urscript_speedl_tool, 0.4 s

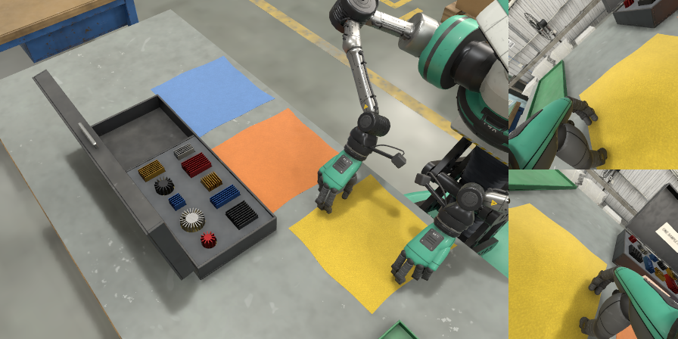R 184 988 729, -1 100 -2, -79 -2 -61, 47, tips 15 16 124, 24 78 125, 7 78 125, -10 40 66, -21 39 60. L 328 988 538, -2 100 -2, 79 2 61, 48, tips 15 -15 124, 24 -78 125, 6 -79 125, -10 -40 66, -21 -39 59. Base. Camera 1003, -2 76 65, 100 2 0

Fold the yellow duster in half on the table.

speedl(in_tool([0.000, 0.000, 0.000, 0.00, 0.00, 0.00]), a=5) # right
rq_move(154) # right
set_thumb([-0.001, 0.012, -0.001]) # right
set_index([0.000, -0.013, 0.000]) # right
set_middle([0.000, -0.013, 0.000]) # right
set_ring([0.000, 0.000, 0.000]) # right
set_little([0.000, 0.000, 0.000]) # right
speedl(in_tool([0.001, 0.001, 0.002, 0.00, 0.00, 0.00]), a=5) # left
rq_move(153) # left
set_thumb([0.000, -0.012, 0.003]) # left
set_index([0.000, 0.013, 0.000]) # left
set_middle([0.000, 0.013, 0.000]) # left
set_ring([0.000, 0.000, 0.000]) # left
set_little([0.000, 0.000, 0.000]) # left
set_base([0.000, 0.000, 0.000])
